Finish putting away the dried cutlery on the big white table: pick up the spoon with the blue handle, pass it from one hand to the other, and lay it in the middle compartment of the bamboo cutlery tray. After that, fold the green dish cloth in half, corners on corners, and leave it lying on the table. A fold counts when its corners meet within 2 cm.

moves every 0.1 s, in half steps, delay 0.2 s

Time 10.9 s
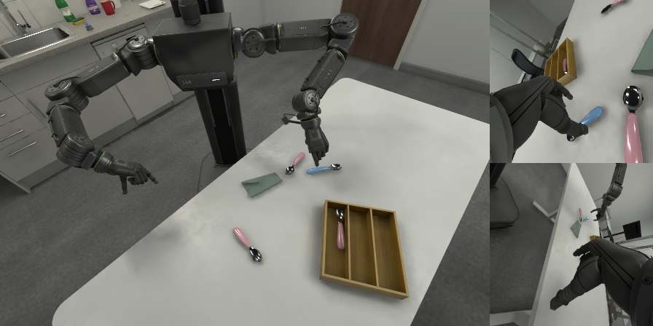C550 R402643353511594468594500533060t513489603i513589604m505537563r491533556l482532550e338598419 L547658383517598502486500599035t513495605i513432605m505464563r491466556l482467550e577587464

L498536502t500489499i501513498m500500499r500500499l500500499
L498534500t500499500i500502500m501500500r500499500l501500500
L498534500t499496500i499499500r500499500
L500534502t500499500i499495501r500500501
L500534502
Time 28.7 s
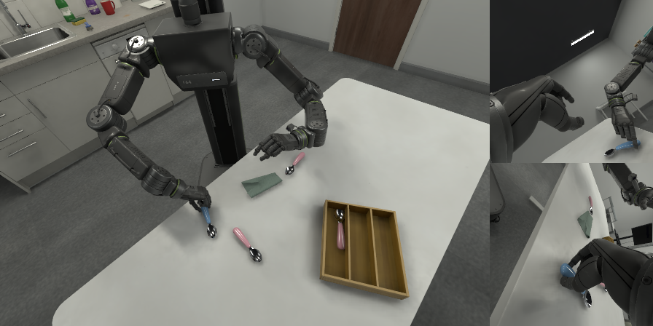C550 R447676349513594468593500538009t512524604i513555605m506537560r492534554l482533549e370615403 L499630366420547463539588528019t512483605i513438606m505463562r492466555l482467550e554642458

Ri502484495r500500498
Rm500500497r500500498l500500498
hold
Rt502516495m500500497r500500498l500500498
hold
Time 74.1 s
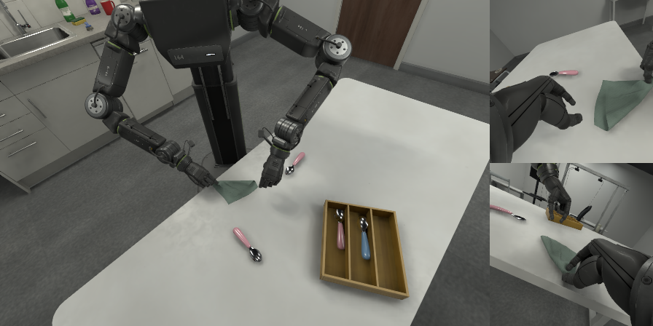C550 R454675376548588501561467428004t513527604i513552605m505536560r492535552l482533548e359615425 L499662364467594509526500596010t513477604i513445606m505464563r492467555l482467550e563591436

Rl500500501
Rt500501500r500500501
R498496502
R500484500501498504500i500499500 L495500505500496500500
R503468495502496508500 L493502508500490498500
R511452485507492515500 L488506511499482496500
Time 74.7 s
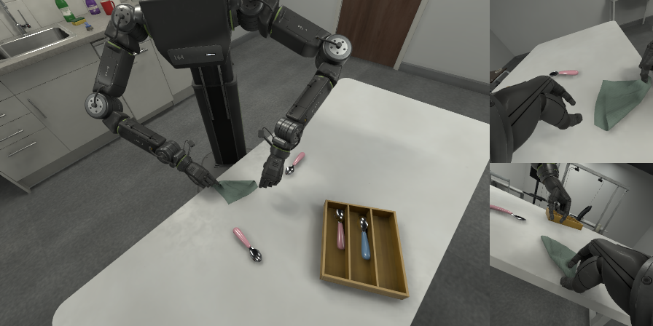C550 R454674376548588501561467428011t513523604i513556605m505537562r492533555l482533550e359615425 L499662364467594509526500596010t513477604i513445606m505464563r492467555l482467550e563591436

R523446473510490520500e524410409 L486508513499476494500
R535458454513486524500e558388386 L483508516499470494500
R547476441514486528500 L481508516499466494500
R548490435514486526500 L483508516497468495500
R545494431512490526500e630392417 L483508514497470495500
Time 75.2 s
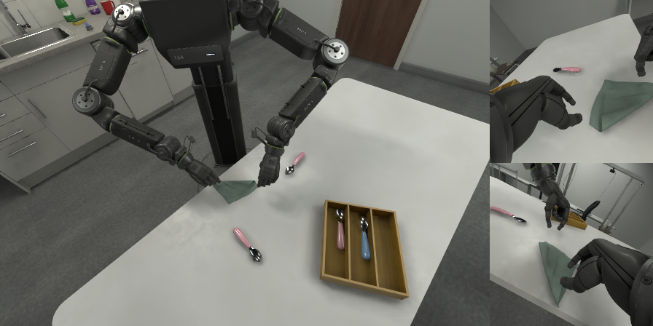C550 R458666371537592510569479431010t513523604i513556605m505537562r492533555l482533550e362603413 L497664366469595505512499599010t513477604i513445606m505464563r492467555l482467550e563595438

R541492432509492523500e609442454 L486506513499474496500
R539492441508492521500e588494483 L484504514499476496500
R533494460507492515500 L488504511499482496500
hold
hold
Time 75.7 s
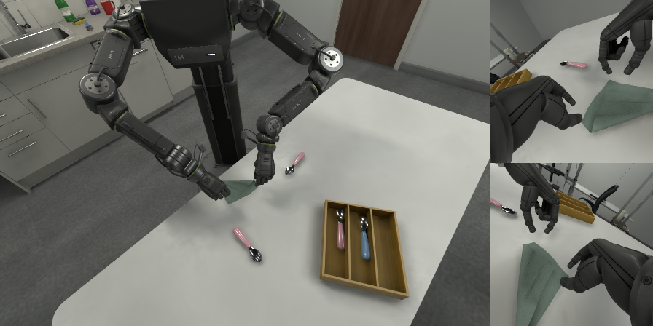C550 R467666357520596519576497435010t513523604i513556605m505537562r492533555l482533550e385586398 L494665368472596498492500600010t513477604i513445606m505464563r492467555l482467550e560601440

hold
hold
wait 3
R499498504
hold
hold
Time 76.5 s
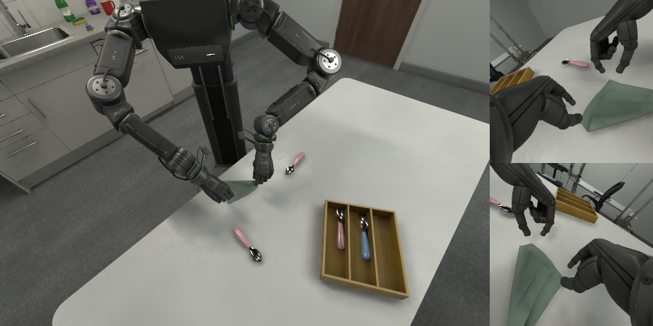C550 R469666356517596521577500437010t513523604i513556605m505537562r492533555l482533550e389587398 L494666368473596497489500599010t513477604i513445606m505464563r492467555l482467550e559603440

hold
R496510501500504500500 L500510502500510500500
R494522501502508500500 L502522502500520500500
R492534502502510500500 L502536502500530500500
R492540502 L500540502500534502500
R494538501500506500500 L497536505500526502500
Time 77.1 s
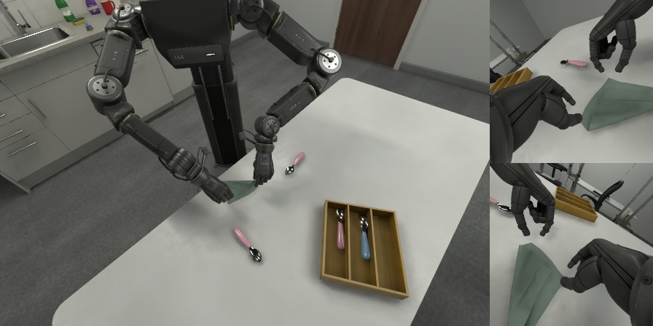C550 R469667356518596521576500435010t513523604i513556605m505537562r492533555l482533550e390588398 L494667368473596498493500600010t513477604i513445606m505464563r492467555l482467550e559603440

R497534503 L491530508
R497526503 L488524509
R498520502 L490520508
R498512502
hold
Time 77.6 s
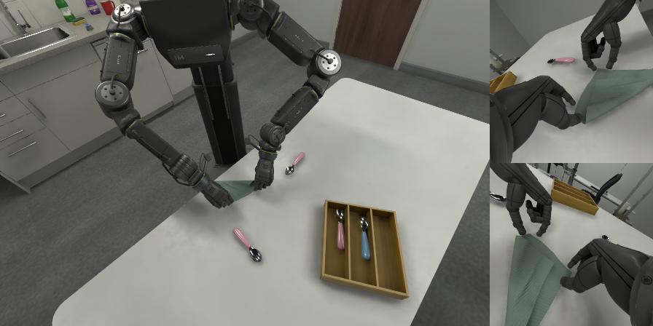C550 R468675356518596521574501432010t513523604i513556605m505537562r492533555l482533550e391594400 L493675369472596503509500600010t513477604i513445606m505464563r492467555l482467550e558603439

Rt500503499i500497499 L497502503
Rt501508498i501492498m500500498r500501498l500500498
Rt501513496i502487496m500500497r500500497l501500498 Li499500499
Rt501513496i502488496l501500498
Rt500507498i501494498m500500497r500500498l501500498 Li499500500
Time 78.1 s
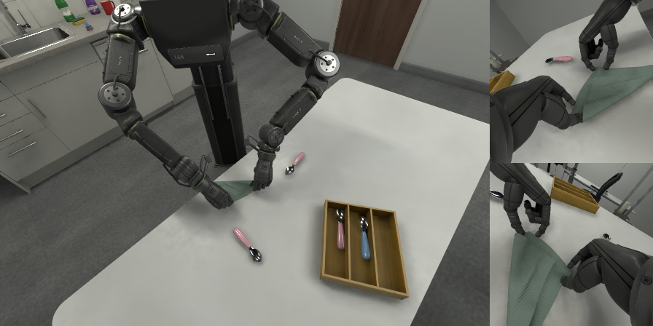C550 R468676356518596521574501432006t513526603i513552604m505537562r492534555l482533550e392595401 L493676370472596503509500600009t513476604i513445606m505464563r492467555l482467550e558604439

Rt500502500i500499500r500500498
Rt499500501i499501501m500500497r500500498l500500498 Lt500497500i501503500m500500499l500500499
Ri499500500r500500498 Lt500491498i501508498m500500498r500499498l500500498
R498498502t500507498i501492498m500500497 Lt501484495i502514495m500500497r500500497
Rt501513495i503487495r500501498l500501499 Lt501483494i502516494m500500497l501500498
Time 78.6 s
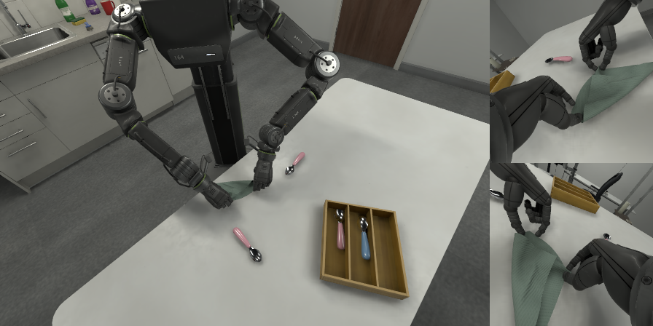C550 R468677356518596521574501432000t514532602i514548603m505537557r492533551l483533546e392595401 L492676369472596503509500600008t513476604i513446605m505464563r492467555l482467550e558604439

Ri502487495m500500498l500501499 Lm500500497r500500498l501499498
Rt501514495i502487495m500501498l500501498 Lt501488496i502511496m500500497r500500498
Rr499501499 Lr500500498l500500498
Ri502486494r499501499l500501499 Lt501487495i502512495m500500497r500500498l500500498
Rt500515494l500501499 Lt501487495i502513495r500500498
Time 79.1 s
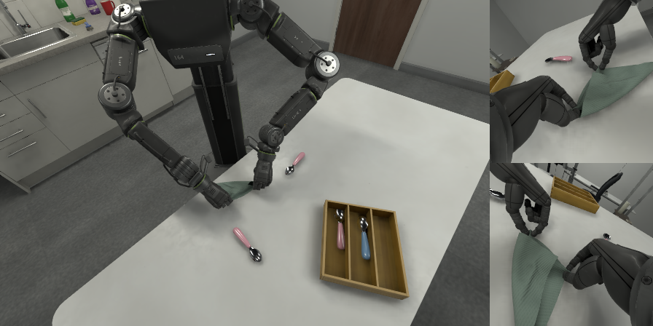C550 R468676356518596521574501432000t514533603i514546604m506537554r492534549l482534544e392595401 L492676370472596503509500600000t514467602i514453603m506463558r492466552l483466547e558605439

Rr500501499 Lm500500497r500500498l500500498
Ri503485494 Lt501486495r500499498
Rr500501499 Li503514494m500499498l500499498
L500500502
Lt501485494r499499499
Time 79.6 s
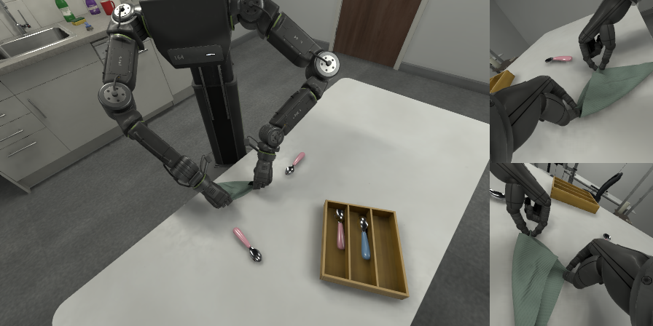C550 R468676356518596521574501432000t514533603i514546604m506538553r492536547l482535543e392595401 L492676370472596503509500600000t514467603i514453604m506463554r492466549l482467544e558605439

Rt500516494
Ri498485493 L498500500r500499499l500499500
Lr500499499
Ri498484492
hold
R498492502t500516493i499483492 L498494502
